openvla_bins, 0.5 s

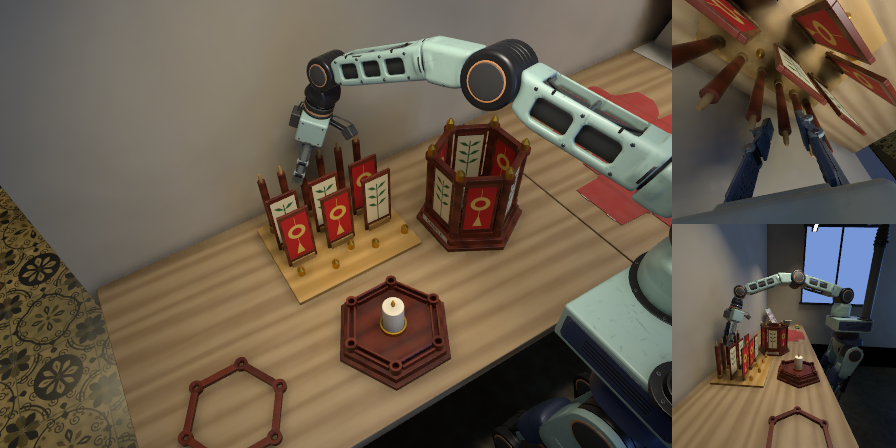R -83 -130 1212, -25 60 76, -15 75 -64, 41. Base. Camera 984, -10 -66 -75

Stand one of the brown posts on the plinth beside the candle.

128 129 129 128 128 128 24 128 128 128
